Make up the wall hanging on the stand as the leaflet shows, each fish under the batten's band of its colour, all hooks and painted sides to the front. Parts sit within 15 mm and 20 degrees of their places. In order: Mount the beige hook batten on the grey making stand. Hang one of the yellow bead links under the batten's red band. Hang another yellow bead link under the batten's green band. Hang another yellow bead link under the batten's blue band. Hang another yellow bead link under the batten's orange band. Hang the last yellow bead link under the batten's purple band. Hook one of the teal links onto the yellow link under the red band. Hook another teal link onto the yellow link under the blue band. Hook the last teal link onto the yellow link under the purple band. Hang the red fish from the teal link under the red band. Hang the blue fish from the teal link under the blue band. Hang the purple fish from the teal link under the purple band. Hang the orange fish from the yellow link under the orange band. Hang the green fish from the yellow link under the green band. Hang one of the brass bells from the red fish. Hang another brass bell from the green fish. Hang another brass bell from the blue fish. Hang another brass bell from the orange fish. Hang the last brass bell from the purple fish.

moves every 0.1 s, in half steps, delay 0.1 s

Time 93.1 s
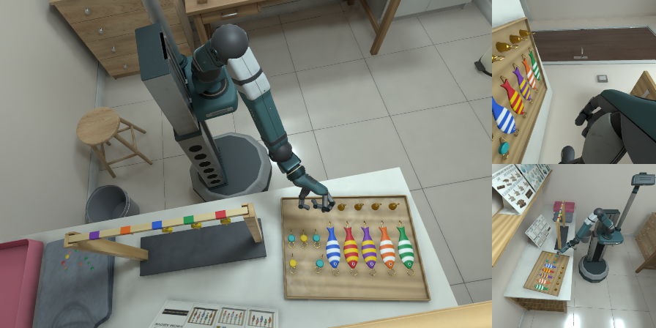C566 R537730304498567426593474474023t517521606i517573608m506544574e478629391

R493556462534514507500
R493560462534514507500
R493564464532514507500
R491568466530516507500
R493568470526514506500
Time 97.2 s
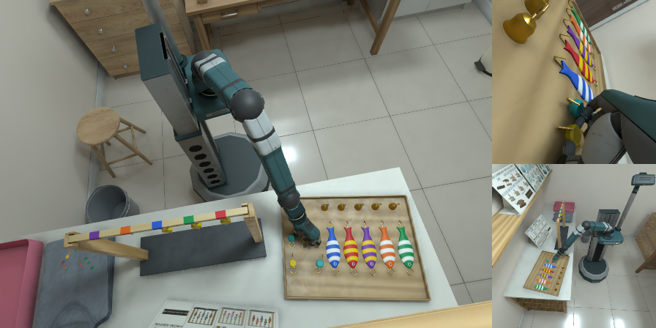C566 R532779289480592466585499448012t518527606i518566607m506544567e486663368

R498476500m500500497
R500456500t499502499i500496499m500501498
R496440504498500500500t499500499i500497499m500501500
R488420512490498498500m500500502
R478412520480494496500m500500503
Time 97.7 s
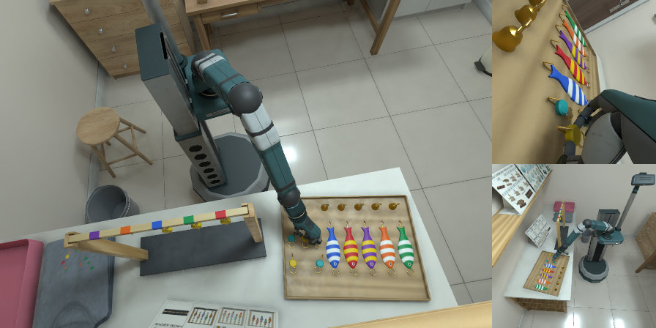C566 R532773289480592466585500448013t517528606i517566608m506544564e485656370

R468420527472492494500
R461434533468492493500t500501500m500500502
R459446535466494493500t500502500i501496499
R459454535464494493500t500502499i501496498m500500499
R459460533464494495500t500503499
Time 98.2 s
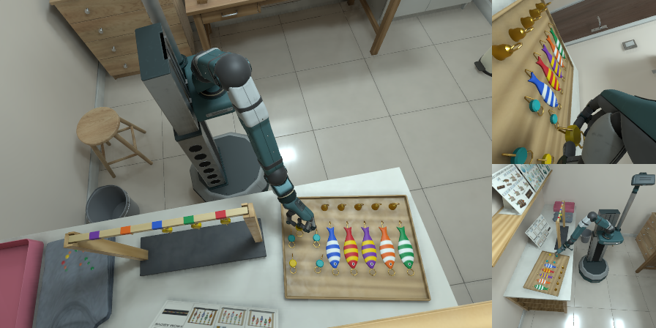C566 R525752296486583446588485455013t517527606i517566608m506544567e478638380

R459460533462496495500i500495498m500500498
R459460533462496495500m500500498
R461460533462498495500i501495498m500501498
R461462533462498497500m500501498
R461462533462500497500
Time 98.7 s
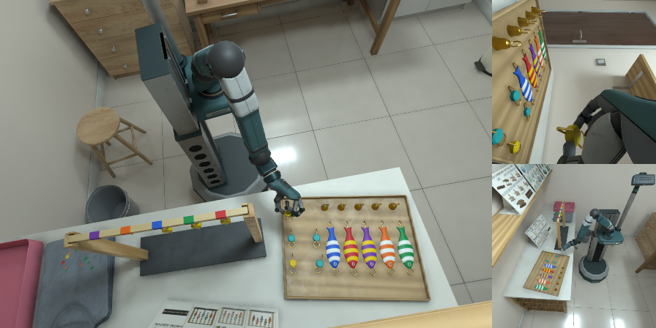C566 R515740305493561421589467467013t517527607i517565608m506544565e475633383

R463462533464500497500
R465464531464502497500
R470470525468502497500
R476476522474502498500
R480480516478502498500
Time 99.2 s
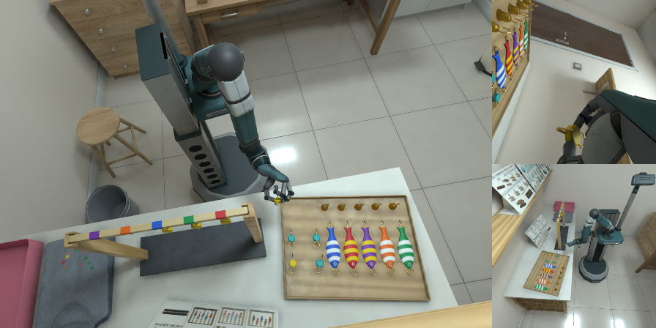C566 R506729314494532406588457480013t517527607i518565608m506545563e475634382

R486486512484502498500
R492494506i500496499
Rt500501499i500497499
R500500498498500500500i500498499m500499502
R500500498m500499503
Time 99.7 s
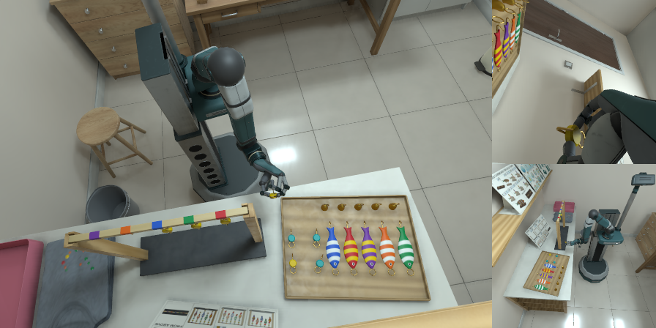C566 R503724317493519402587453485013t517527607i517565608m506545563e475636380

Rm500499504
B499500500
B493500500
B484500500
B473500499
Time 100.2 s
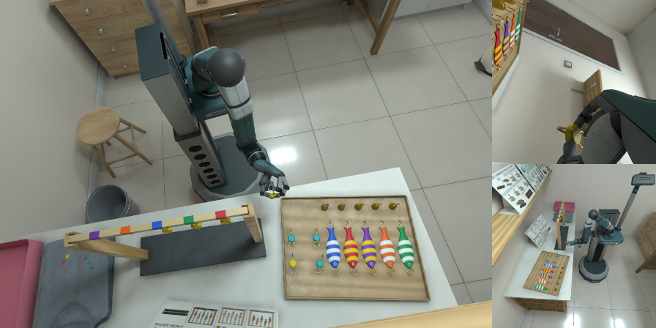C566 R502724317493519402587453485013t517527606i517566608m506544567e474636380

B463500499
B454500499
B447500499
B441500499
B436500500
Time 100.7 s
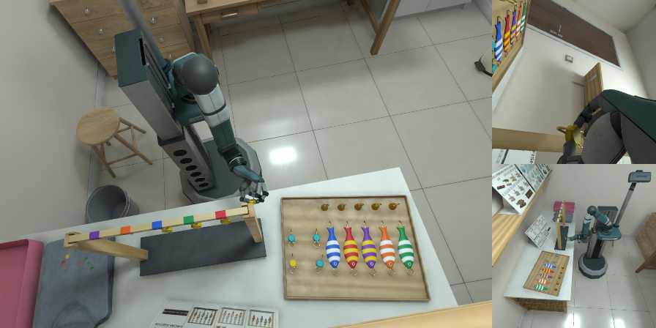C566 R482724311493519402587453485013t517527606i517566608m506544567e454636374

B432500500
B430500500
B431500499
B433500500
B436500500
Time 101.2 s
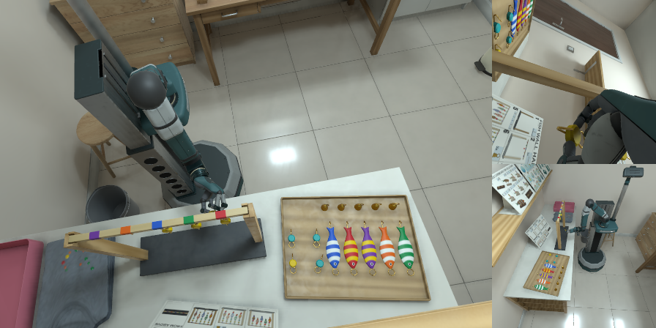C566 R451724302493519402587453485013t517527606i517566608m506544567e420636365

B440500500
B447500499
B455500500
B464500500
B473500500
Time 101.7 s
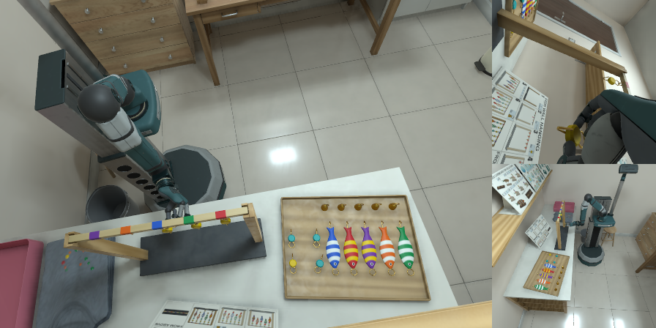C566 R418724294493519402587453485013t517527606i517566608m506544567e391636357

B483500500
hold
hold
hold
hold
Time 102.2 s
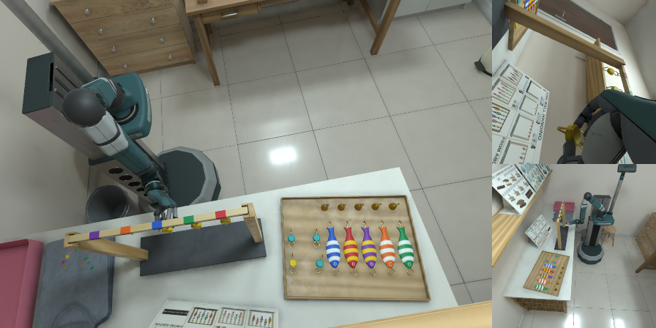C566 R411724292493519402587453485013t517527606i517566608m506544567e383636355

R498496500
R500478500494500502500
R500456500484502502500
R504432490476502502500
R510416482470504503500
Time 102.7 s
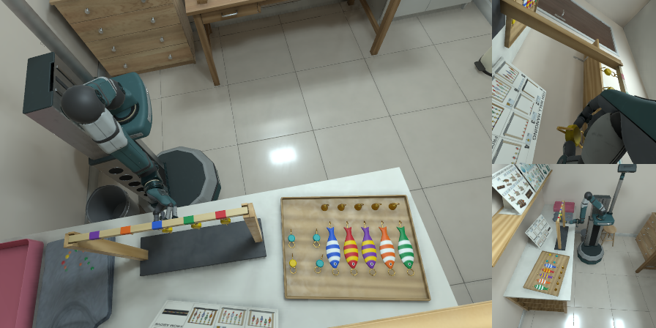C566 R411719292492513401588453487013t517527606i517566608m506544567e382634357

R508404490470504501500
R500400506474504502500
R490400520480504502500i501496499
R484402528484504500500m500500499
R482414524488502500500t500502499i501495499m500500498
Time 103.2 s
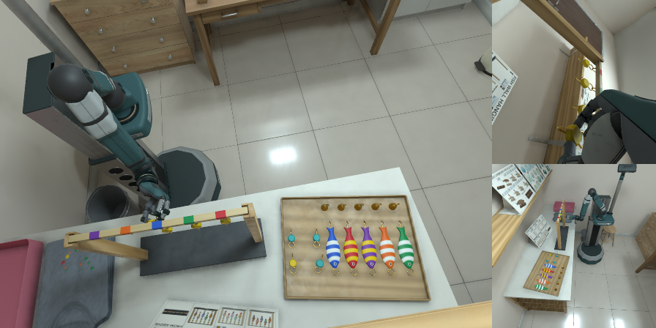C566 R411694291489490401589454495013t517527606i517566608m506544567e377624367

R484428514490504500500i501495498
R490448496492504500500t500503499m500501497
R496468482496504500500t499501499i500496499
R500486482i500498499m500500501
hold
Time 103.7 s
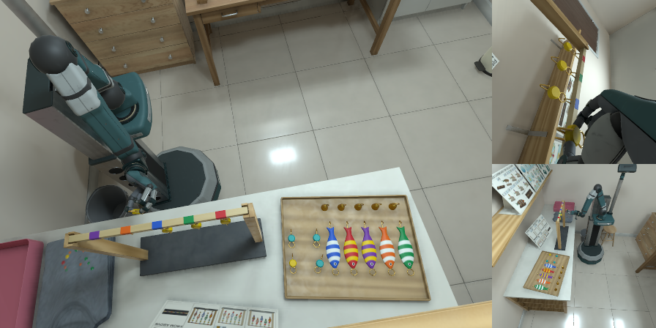C566 R408677293486482403589454496013t517527607i518565608m506545564e370615379

R500500500m500499503
hold
R500500498
R504500480498502500500
R507502464496504502500
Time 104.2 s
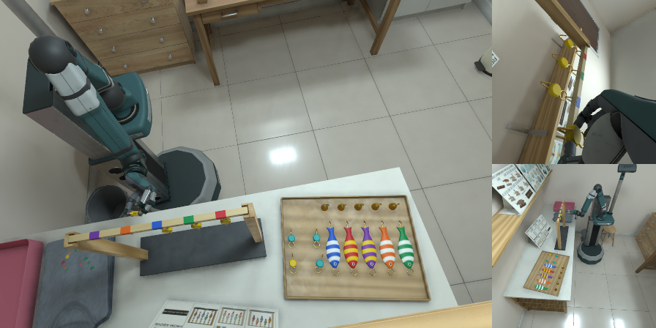C566 R408676291486482403588454496013t517527606i518566608m506544567e370615379

R509502462
R507502470500502500500
R504504478
R502508482
R502510486
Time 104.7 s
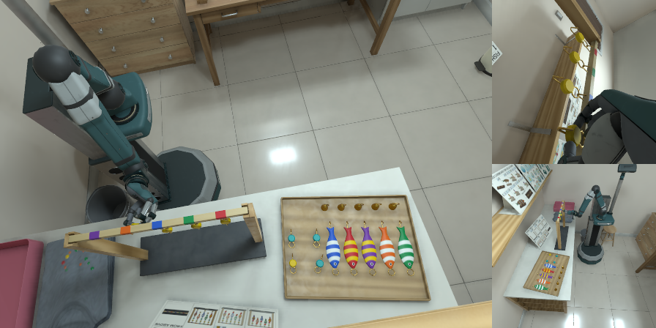C566 R409677284484480403589454494013t517527606i518566608m506544567e372618374

R502512490
R502516492
R502516494500500502500
R500510496
R500504500500500500500
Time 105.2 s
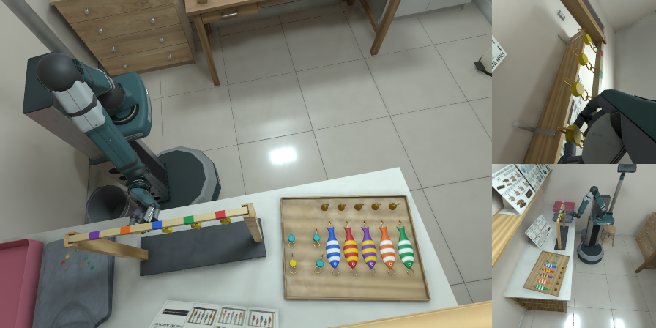C566 R410681281483481403589454494013t517527606i518566608m506544567e374621370

hold
hold
Rm500500501
Rt501500500i500499500m500500501
Rt500499500i500501500m500500499
Rt500496501i500503500m500500499
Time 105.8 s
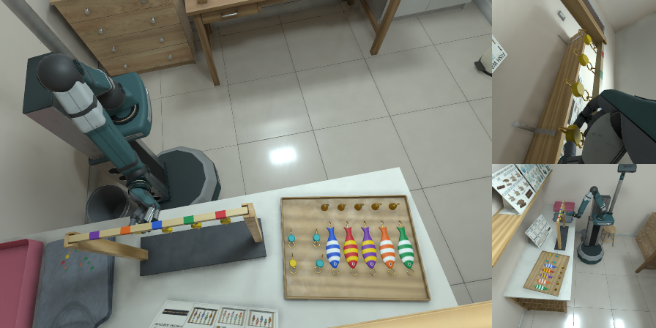C566 R410681281483481403589454494013t517527606i517566608m506544568e374621370

Rt499495500i500505500
Rt498486505i498516505m500500503
Rt497486508i498516508m500500505
Rt498490507i498510506m500500506
hold
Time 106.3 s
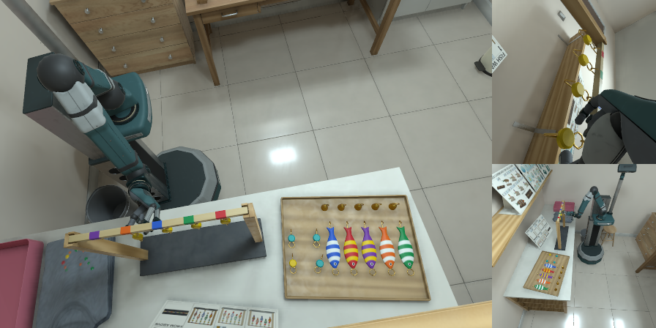C566 R410681281483481403589454494033t515514611i516581613m506544570e374621370

Rt501498502i500500501
R500500502t500499501m500500501
R500502510t501500500
R502504520500498500500
R503506534500496500500
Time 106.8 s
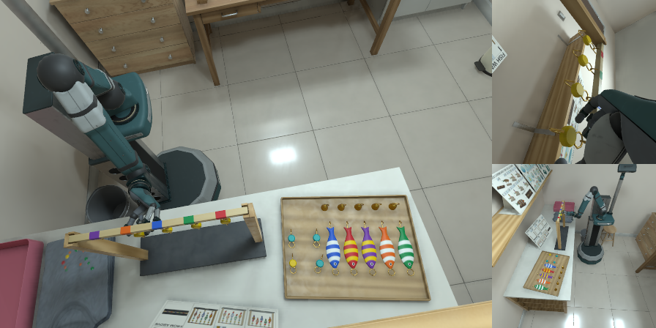C566 R410681281483481403589454494040t515509616i515584616m506544574e374621370

R505508542500494500500
R505508542500494500500
R503506536500496500500
R502504520
hold
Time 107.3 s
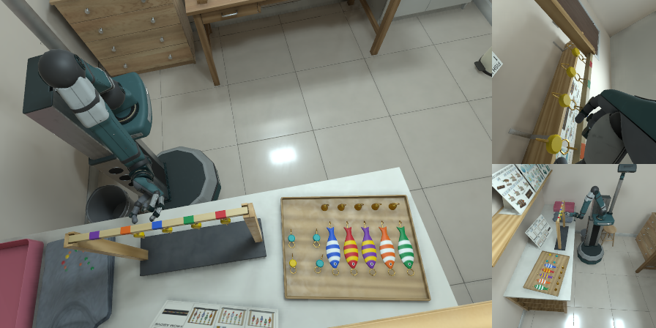C566 R411683291488481403589454498039t515510615i515584616m506544574e375620372

R502500500500500500500
hold
hold
hold
B502500500
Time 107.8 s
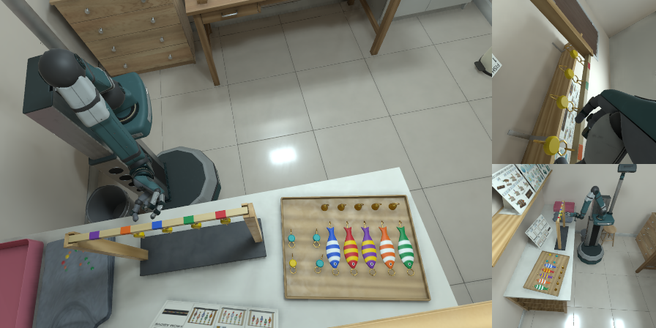C566 R411683292488481403589454498039t515510615i515584616m506544574e375620373

B508500500
B517500500
B526500500
B535500500
B543500500
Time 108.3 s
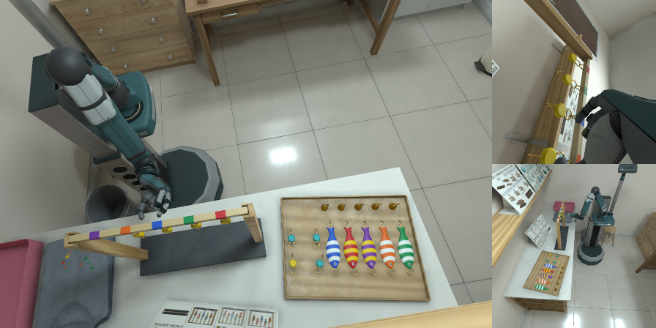C566 R416683293488481403589454498039t515510615i515584616m506544574e381620374

B550500500
B555500500
B561500501
B566500501
B569500500
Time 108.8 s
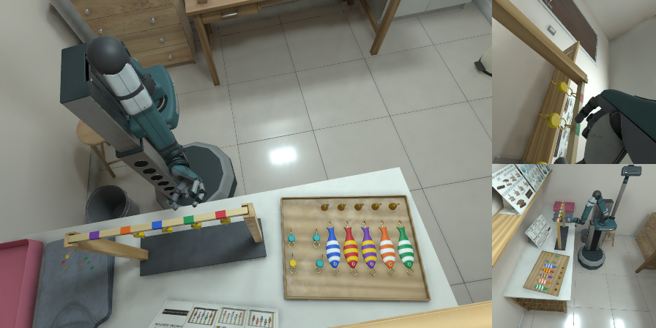C566 R443683301488481403589454498039t515510615i515584616m506544574e407620381

B571500500
R498500500 B572500500
B571500500
B569500500
B566500501
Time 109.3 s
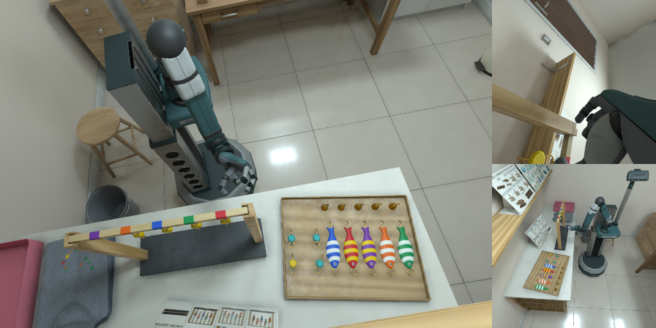C566 R476683310488481403589454498039t515510615i515584616m506544574e443620391

B562500501
B558500500
B552500500
B545500500
B537500500
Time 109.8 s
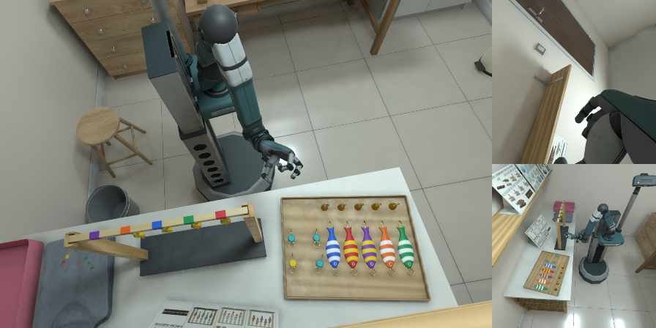C566 R511683319488481403589454498039t515510615i515584616m506544574e474620400

B528500500
B519500500
B510500500
hold
hold
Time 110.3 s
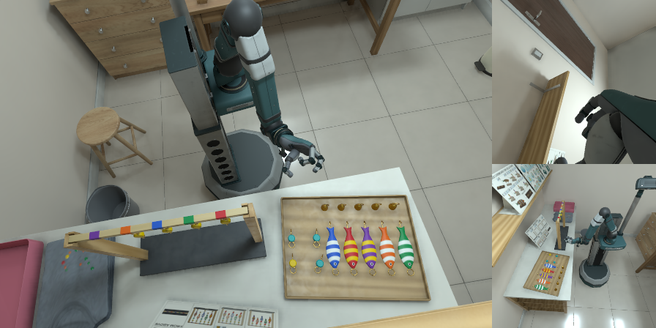C566 R524683323488481403589454498039t515510615i515584616m506544574e487620403

hold
hold
hold
hold
R500512490508500504500
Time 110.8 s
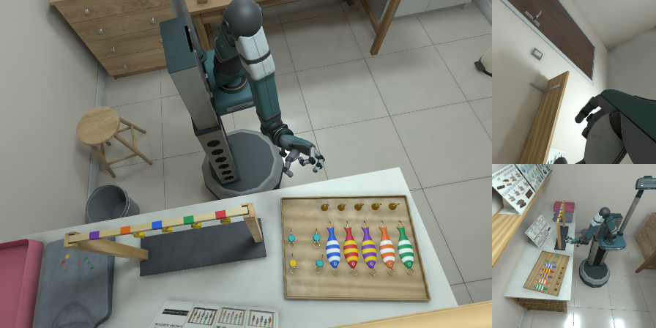C566 R524683323488481403589454498039t515510615i515584616m506544574e487620403

R500526476516502506500
R499540464522504510500
R499550456528504512500
R499554452532504515500
R497556452536504515500
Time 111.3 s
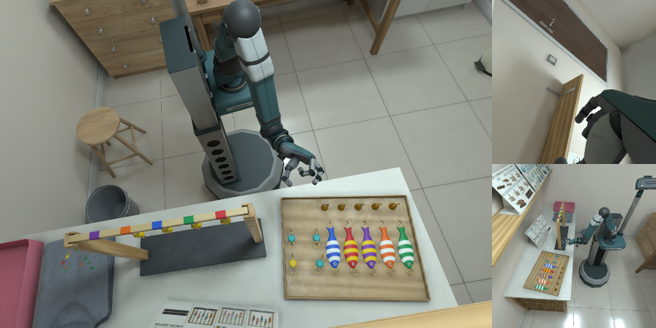C566 R524691316487495401592461490039t515510615i515584616m506544574e487620402

R495558450536506515500
R495558448536506513500
R497558446536506513500
R495556446536506513500
R493558448536506513500
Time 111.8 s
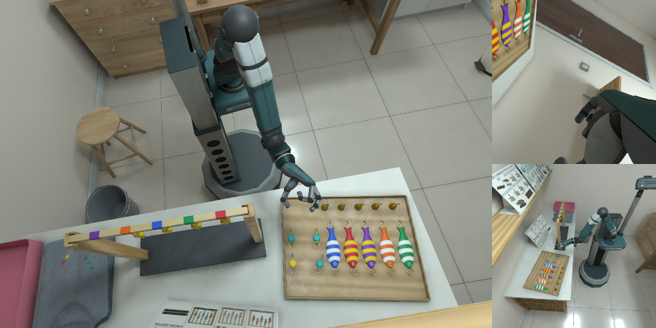C566 R522706303482521404594476477039t515510615i515584616m506544574e486622399

R495558448538506513500
R493556446538506511500
R491558446536508511500
R491560446536506511500
R491558446536506511500
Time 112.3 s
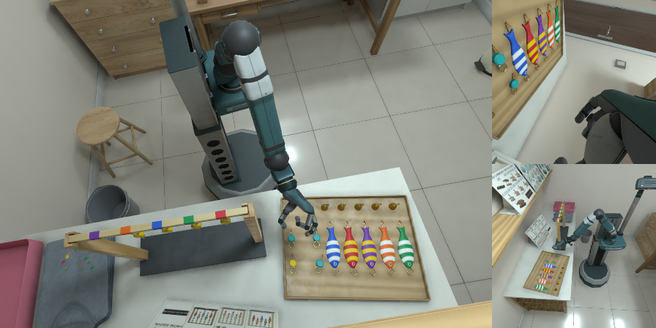C566 R519725288471551419594497465039t515510615i515584616m506544574e486627391

R491560446536508511500
R489564444536508511500
R487568446534508511500
R487572448532508509500
R491570458526506506500
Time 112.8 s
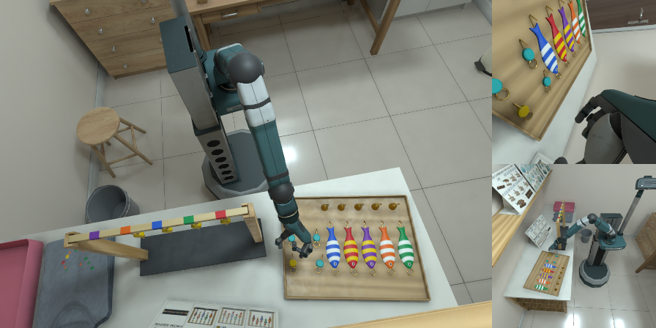C566 R515742274461571441591518461039t515510615i515584616m506544574e487641377

R493566470520504504500
R496554484512502502500
R498540492
R500522498500500500500
R500508500500500500500
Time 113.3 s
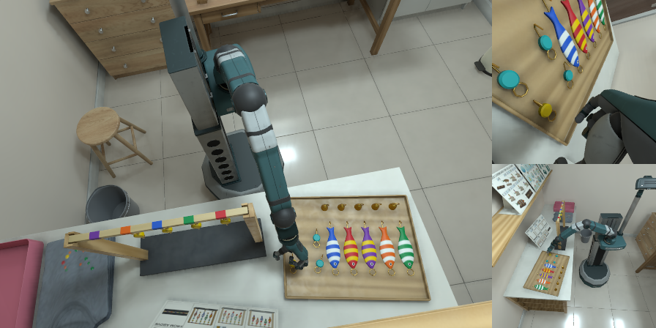C566 R513758267456578455588527462039t515510615i515584616m506544574e489657368

hold
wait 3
R502498502
hold
hold
hold
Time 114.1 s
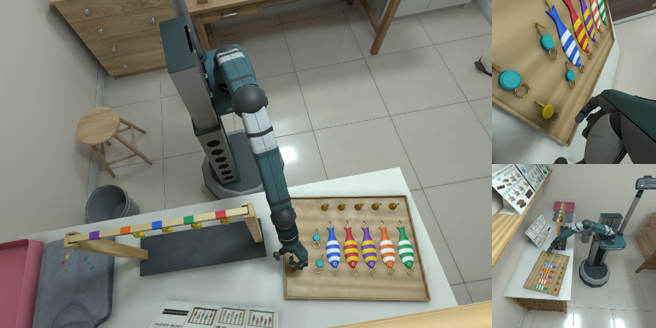C566 R513759267456578455588527462039t515510615i515584616m506544574e489657368

R494518496
R488538492500502500500
R488550492
R492550494500502500500
R496544498
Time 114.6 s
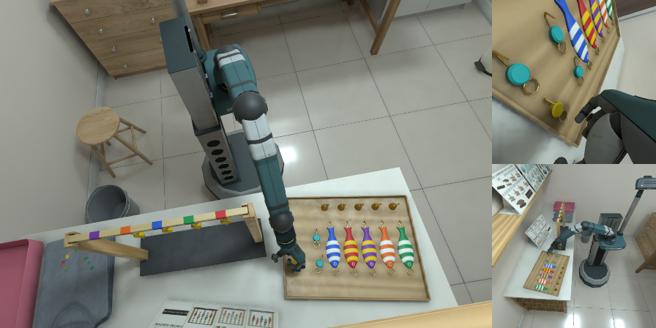C566 R511767266456578455588528461039t515510615i515584616m506544574e488662365

R498532500
R500522500
R500518500
hold
hold
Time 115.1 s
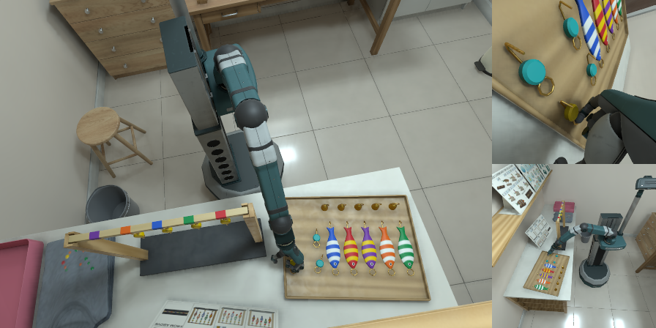C566 R511775265455578456588528460039t515510615i515584616m506544574e489668363

hold
R514500498500498500500
R526500496500496500500
R532500501500494500500
R532500507
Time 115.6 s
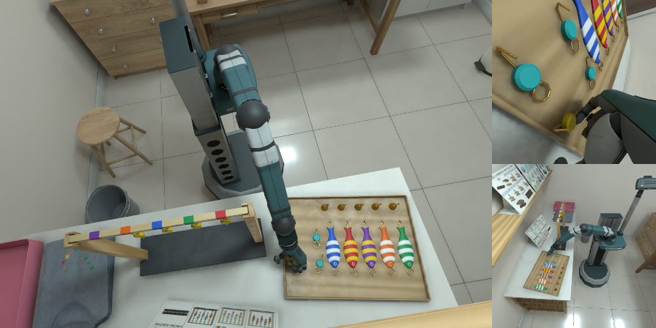C566 R514775265456578455588528462039t515510615i515584616m506544574e490670363

R530500513500496500500
R526500520500494500500
R522498526
R517500530500496500500
R516500528500496500500
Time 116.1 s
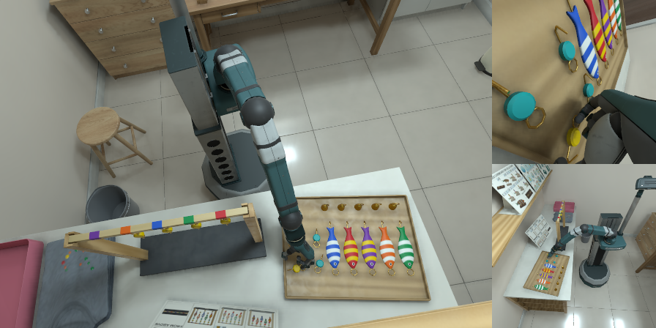C566 R521774269458578453590527466039t515510615i515584616m506544574e493668365

R520500524500496500500
R524500518500496500500
R524500514500496500500
R516500508i500501500
hold
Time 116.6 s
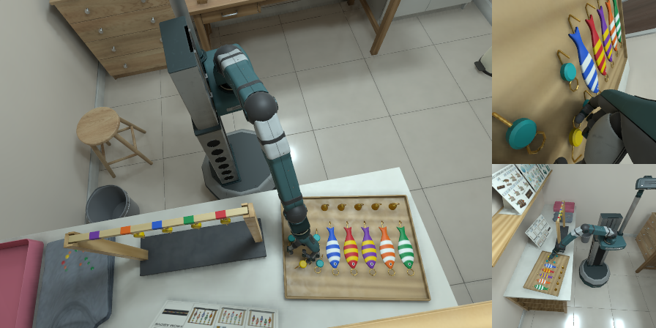C566 R526775274460578451591527469039t515510615i515584616m506544574e496665367

hold
hold
R500490500t501510492i501489491
R498478500502500502500t501512491
R500458500t501510493i501491494
